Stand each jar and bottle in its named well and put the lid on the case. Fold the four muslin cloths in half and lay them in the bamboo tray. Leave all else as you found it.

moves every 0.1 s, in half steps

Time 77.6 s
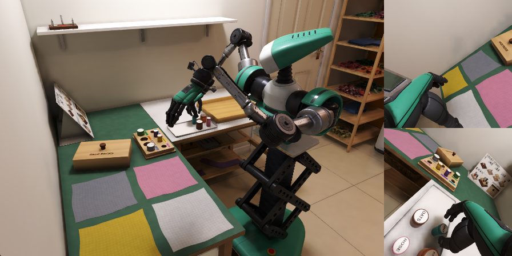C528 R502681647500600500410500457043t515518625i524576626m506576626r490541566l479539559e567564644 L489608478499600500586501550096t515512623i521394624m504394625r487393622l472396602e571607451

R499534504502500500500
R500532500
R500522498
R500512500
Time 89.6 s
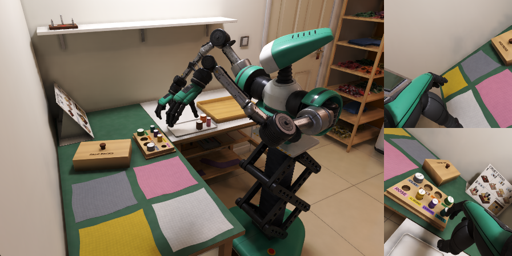C528 R458670614499600500410499457057t514511625i524583626m507583625r490541566l478539560e537562628 L489608478499600500586501550096t515512623i521394624m504394625r487393622l472396602e571607451

hold
R500500500
hold
hold
hold
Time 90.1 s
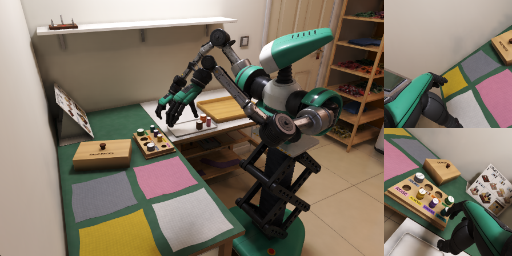C528 R458670615500600500410500457057t514511625i524583626m507583625r490541566l478539560e537562627 L489608478499600500586501550096t515512623i521394624m504394625r487393622l472396602e571607451

Re506504511
Re510510522
Re513512527
Re513512525
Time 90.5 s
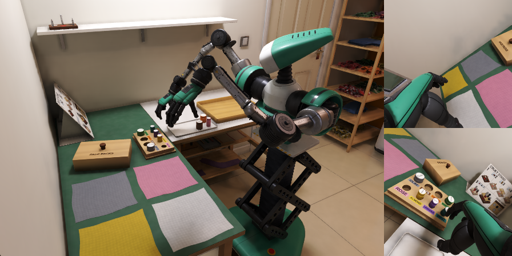C528 R458670614499600500410500457057t514511625i524583626m507583625r490541566l478539560e538564631 L489608478499600500586501550096t515512623i521394624m504394625r487393622l472396602e571607451

R502500500e512514523
Re510514522
Re510514522
R500498500502500498500e510514520
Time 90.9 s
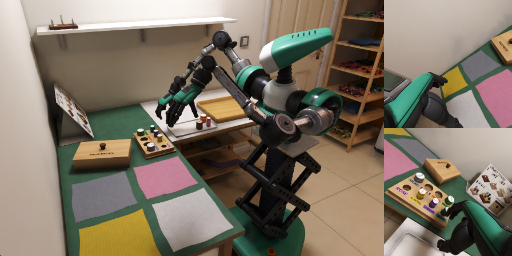C528 R458670615499600500410499457057t514511625i524583626m507583625r490541566l478539560e541566636 L489608478499600500586501550096t515512623i521394624m504394625r487393622l472396602e571607451

Re508516520
R500500500e510516520
Re510516520
Re510520522
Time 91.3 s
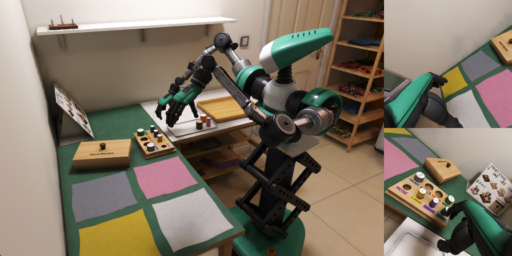C528 R458670615500600500410500457057t514511625i524583626m507583625r490541566l478539560e543570640 L489609478499600500586501550096t515512623i521394624m504394625r487393622l472396602e571607451

Re512520523
Re513524525
Re515528528
Re516534530
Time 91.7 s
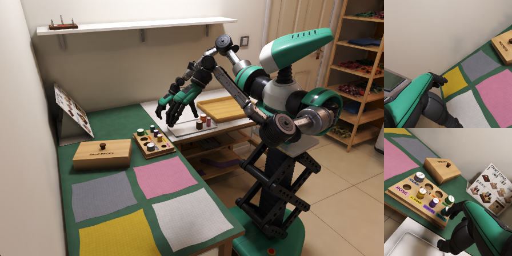C528 R458670614500600500410500457057t514511625i524583626m507583625r490541566l478539560e546575645 L489608478499600500586501550096t515512623i521394624m504394625r487393622l472396602e571607451

R500500500e512528523
Re504514511
hold
hold
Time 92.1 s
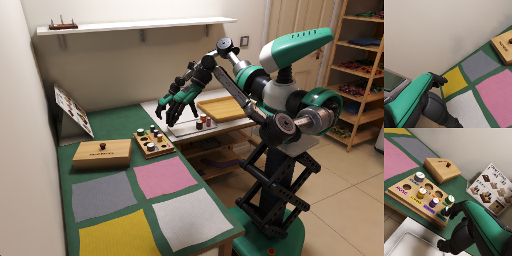C528 R458670615500600500410500457057t514511625i524583626m507583625r490541566l478539560e547578648 L489608478499600500586501550096t515512623i521394624m504394625r487393622l472396602e571607451

hold
hold
R499500496500498502500
R496502481497496504500
R490502461493492507500e488510500
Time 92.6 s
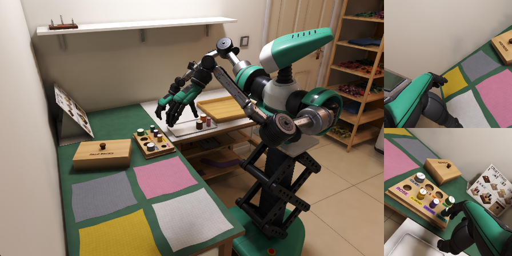C528 R457670613499600499410499456057t514511625i524583626m507583625r490541566l478539560e547579648 L489608478499600500586501550096t515512623i521394624m504394625r487393622l472396602e571607451

R483504442487488512500e482516498
R481506425483486515500e476522499
R478504410478486520500e471530500
R475500401477488524500e469536500
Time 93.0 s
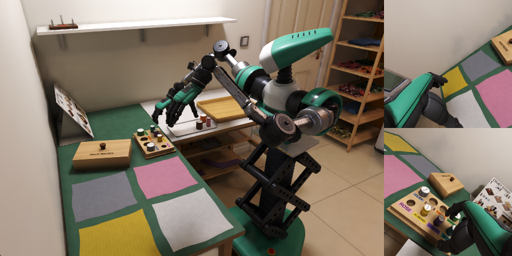C528 R453671597489599487416484448057t514511625i524583626m507583625r490541566l478539560e542583648 L489608478499600500586501550096t515512623i521394624m504394625r487393622l472396602e571607451

R474500397474492527500e467546499
R474498397474498529500e467554501
R472496407473506531500
R471500423478516530500e473570503
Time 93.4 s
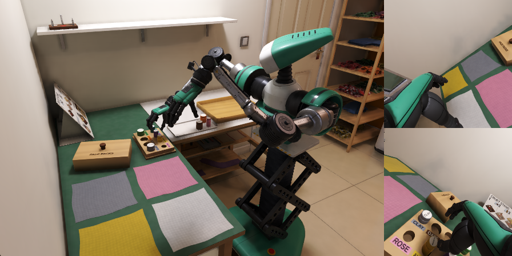C528 R447671578473592472422462450057t514511625i524583626m507583625r490541566l478539560e535594648 L489608478499600500586501550096t515512623i521394624m504394625r487393622l472396602e571607451

R471506443483528525500e474578499
R476516469488538518500e483588503
R486522489496542509500
R499520496500540498500
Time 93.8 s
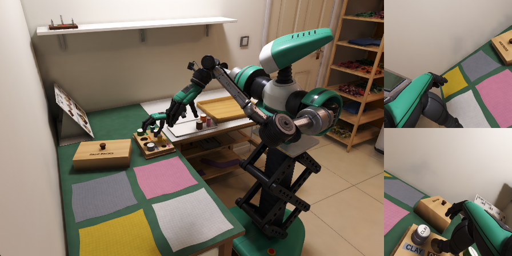C528 R441672568453583471421445472057t515511625i524583626m507583625r490541566l478539560e531611648 L489608478499600500586501550096t515512623i521394624m504394625r487393622l472396602e571607451

R511508496502534490500e519600506
R517490495500524488500e530602504
R520482510501518484500e540596502
R524478523502512480500e547588499
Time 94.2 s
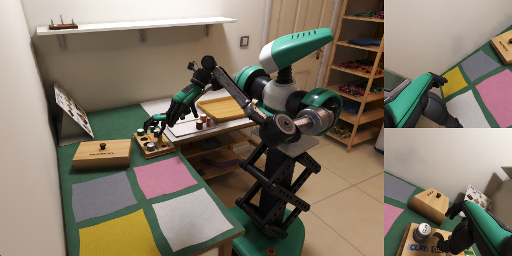C528 R444673569455588483412453492057t515511625i524583626m507583625r490541566l478539560e537631649 L489609478499600500586501550096t515512623i521394624m504394625r487393622l472396602e571607451

R530482541503508476500e556584497
R539490559505504475500e566578497
R547492571505498475500e572570496
R555496581505494476500e579562494
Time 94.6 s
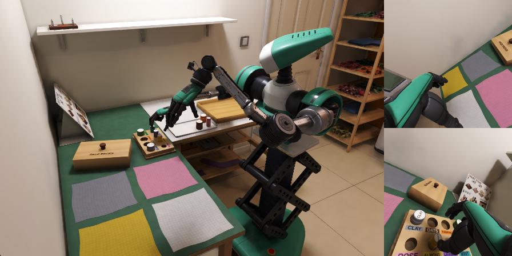C528 R451671579470594486405469494057t515511625i524583626m507583625r490541566l478539560e550648648 L489608478499600500586501550096t515512623i521394624m504394625r487393622l472396602e571607451

R564498588507492477500e584554490
R573498592506488479500e584544487
R579498592506486481500e586534487
R584500590507484485500e584526487
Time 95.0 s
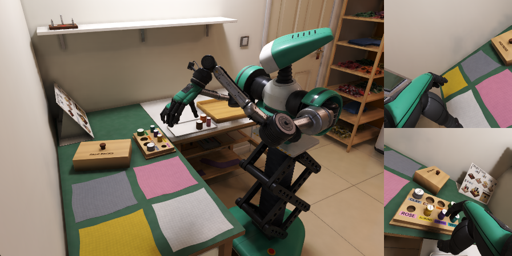C528 R467671597486598487402485486057t515511625i524583626m507583625r490541566l478539560e569658646 L489608478499600500586501550096t515512623i521394624m504394625r487393622l472396602e571607451

R585496585509482487500e580518486
R586496579508482489500e577514483
R585494572508482491500e571506482
R583494564509482494500e567502483
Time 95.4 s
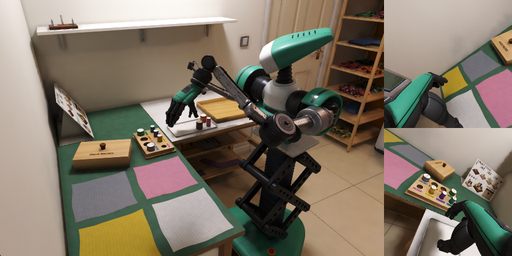C528 R486671615496599491404494474057t515511625i524583626m507583625r490541566l478539560e587661642 L489608478499600500586501550096t515512623i521394624m504394625r487393622l472396602e571607451

R577492554509482496500e558498483
R570492547509484496500e552496484
R560490537507488497500
R549492528507490497500
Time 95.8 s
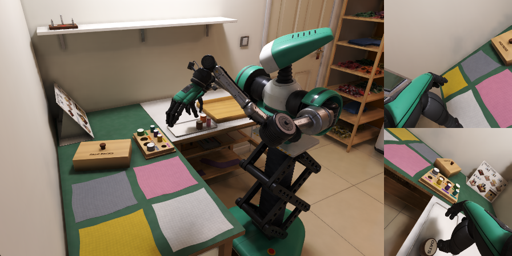C528 R504669627499600497408498461057t515511625i524583626m507583625r490541566l478539560e599661638 L489608478499600500586501550096t515512623i521394624m504394625r487393622l472396602e571607451

R538494522504492499500
R525496515504494499500
R515498507502496498500
hold
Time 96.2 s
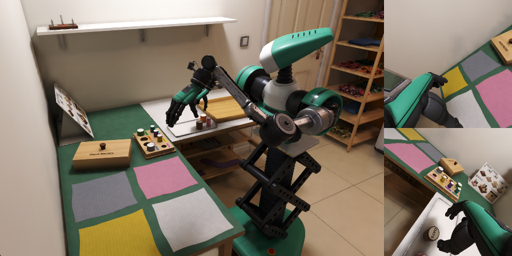C528 R510668631500600500410500457057t515511625i524583626m507583625r490541566l478539560e604660636 L489608478499600500586501550096t515512623i521394624m504394625r487393622l472396602e571607451

hold
hold
R500510500
R500522500
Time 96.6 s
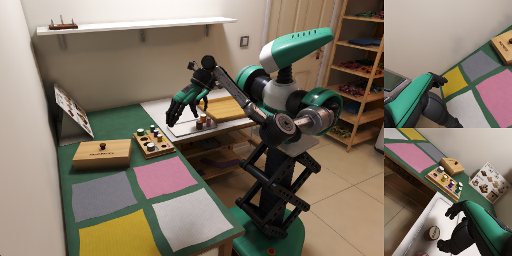C528 R510670631500600500410500457057t515511625i524583626m507583625r490541566l478539560e604660636 L489608478499600500586501550096t515512623i521394624m504394625r487393622l472396602e571607451

R500536500
R500544500
R500540500
R500530500
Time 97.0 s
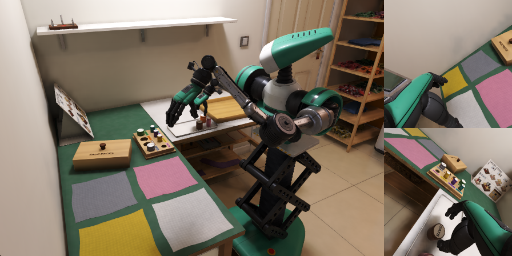C528 R510678631500600500410500457057t515511625i524583626m507583625r490541566l478539560e606662632 L489608478499600500586501550096t515512623i521394624m504394625r487393622l472396602e571607451

R500516500
hold
hold
hold
R500502500500494500500
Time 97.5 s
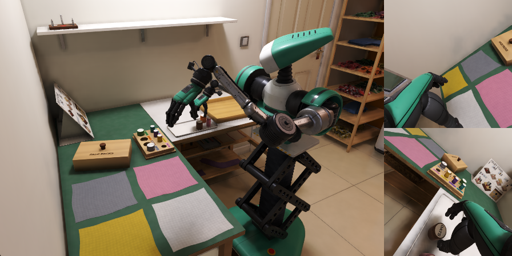C528 R510679631500600500410500457057t515511625i524583626m507583625r490541566l478539560e607662631 L489608478499600500586501550096t515512623i521394624m504394625r487393622l472396602e571607451

R500504500500488500500
R500508500500482500500
R502510500500478500500
R502512502500476500500
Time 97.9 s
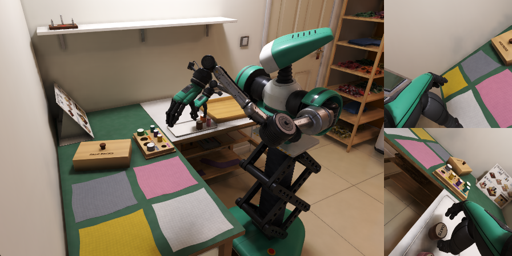C528 R510681631500600500416500446057t515511625i524583626m507583625r490541566l478539560e606661633 L489608478499600500586501550096t515512623i521394624m504394625r487393622l472396602e571607451

R502512502500474500500
R500516500500476500500
R500520500500482500500
R500526500500490500500
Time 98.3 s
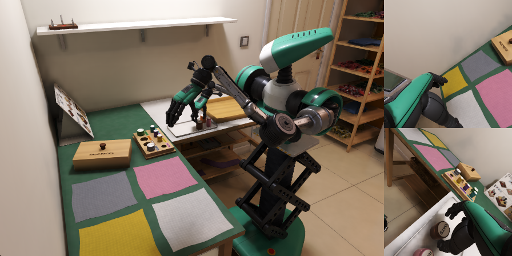C528 R510684631500600500426500433057t515511625i524583626m507583625r490541566l478539560e604661635 L489608478499600500586501550096t515512623i521394624m504394625r487393622l472396602e571607451

R502530500
R502528500
R500520500
R500510500
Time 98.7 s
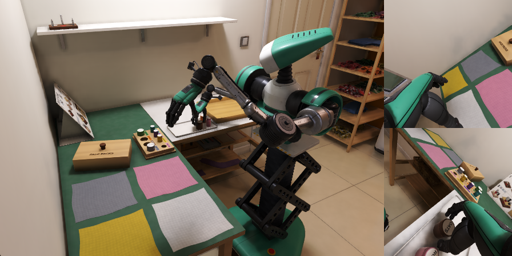C528 R510690631500600500427500432057t515511625i524583626m507583625r490541566l478539560e605662633 L489608478499600500586501550096t515512623i521394624m504394625r487393622l472396602e571607451

R500502500
hold
hold
Rt500506500i500496500m500495501
Rm500495501
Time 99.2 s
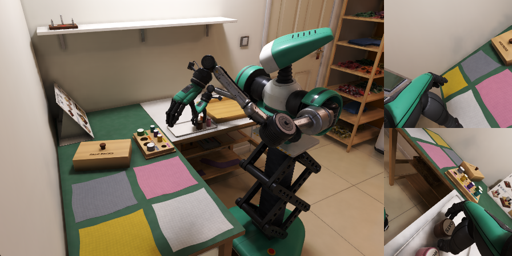C528 R510690631500600500427500432052t515514625i524581626m507581626r490541566l478539560e605662633 L489608478499600500586501550096t515512623i521394624m504394625r487393622l472396602e571607451

Ri500496500m500495500
Rt500504500i500495500m500494500
Rt500504500i500495500m500494500
Rt500504500i500494500m500494500
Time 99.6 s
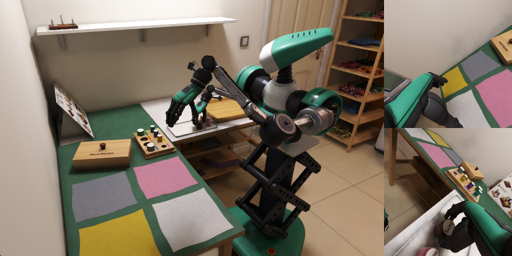C528 R510690631500600500427500432041t515519625i523575626m507574626r490541566l478539560e605662633 L489608478499600500586501550096t515512623i521394624m504394625r487393622l472396602e571607451

Rt500505500i500494500m500494500
Rt500500499i500494499m500499499
Ri500494499
Rt501506499i500497500m500496499
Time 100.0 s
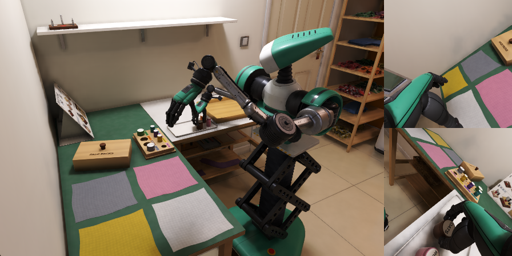C528 R510690631500600500427500432039t515517624i524570625m507573625r490541566l478539560e605662633 L489608478499600500586501550096t515512623i521394624m504394625r487393622l472396602e571607451

Rt501516497i499496499m500492498r500500497l501501498
Rt502519497i499495499m499491498
Rt501517497i499494499r500500497l501500497
Ri499493498r500500497l501500497
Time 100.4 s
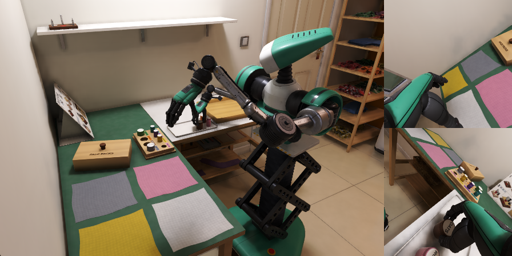C528 R510690631500600500427500432036t515520624i523570626m506572626r490541563l479539557e605662633 L489608478499600500586501550096t515512623i521394624m504394625r487393622l472396602e571607451

Rm500491497r500500497
Rt501516497r500500497l500500498
Rt500517496r500500497l500500498
R500494500t500518496m500491497l500500498
R500484500i500492498r500501497l500501498
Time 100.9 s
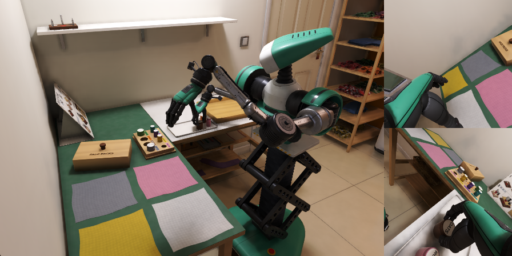C528 R510690631500600500427500432035t515520624i523570625m506571625r490540559l479540554e605662633 L489608478499600500586501550096t515512623i521394624m504394625r487393622l472396602e571607451

R500472500m500490497l500501498
R500460500t501519496r500501498
R500448500t501520496m500489497r500501498l500501499
R500438500t501522495i498491498m500488496l500501499
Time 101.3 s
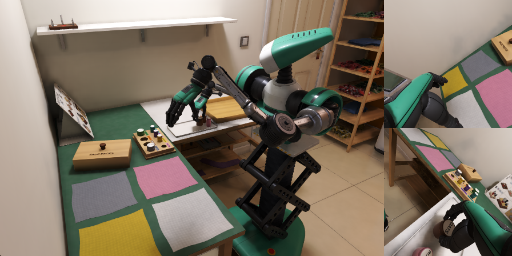C528 R510682631500600500427500432035t515520624i524569625m506571625r490542557l478541552e603660636 L489608478499600500586501550096t515512623i521394624m504394625r487393622l472396602e571607451

R498434498r500501499
R495434495500500500500r500501499
R482444486500502500500
R465464472500504500500
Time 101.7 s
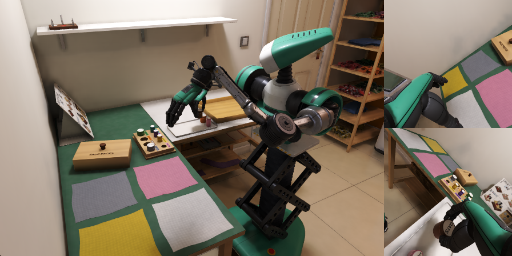C528 R509669630500600500426500432035t515520624i523569625m507571625r490543556l478542551e599658641 L489608478499600500586501550096t515512623i521394624m504394625r487393622l472396602e571607451

R453484462500506500500
R450494457500506500500
R448498457500506502500
R448500457500506502500
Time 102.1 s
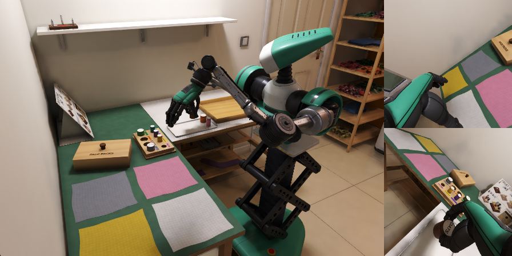C528 R500667622500600500424500435035t515520624i523569625m507571625r490543556l478542551e589657645 L489608478499600500586501550096t515512623i521394624m504394625r487393622l472396602e571607451

R448500457500506500500
R448498457500506502500
R448498457500506502500
R448500457500506502500
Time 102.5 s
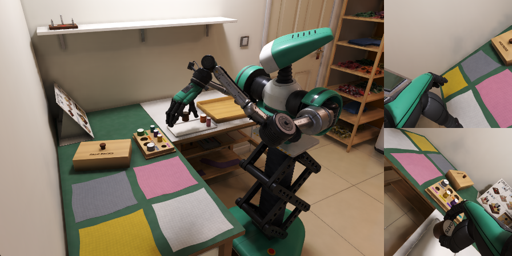C528 R487667612500600500421500439035t515520624i523569625m507571625r490543556l478542551e577655648 L489608478499600500586501550096t515512623i521394624m504394625r487393622l472396602e571607451

R448500457500506502500
R450498455500506502500
R450498457500506502500
R448500457500506502500e443472509
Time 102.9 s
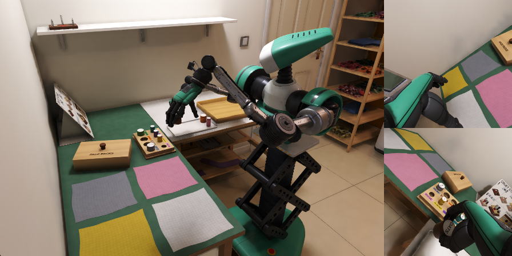C528 R477667604500600501419500442035t515520624i523569625m507571625r490543556l478542551e565651650 L489608478499600500586501550096t515512623i521394624m504394625r487393622l472396602e571607451

R448500457498508502500
R448500457
R448498457500506502500
R448498457500506502500
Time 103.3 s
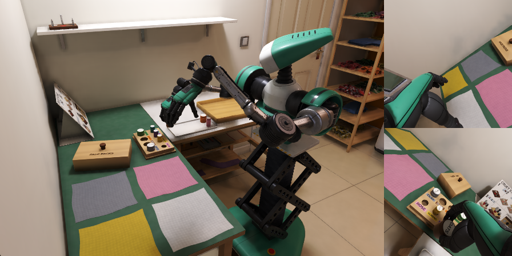C528 R466667595500600500416500446035t515520624i523569625m507571625r490543556l478542551e552644651 L489608478499600500586501550096t515512623i521394624m504394625r487393622l472396602e571607451

R448500455500506502500
R448500455500506502500e441438498
R448500457500506502500e440422496
R448500455498506500500e438400492
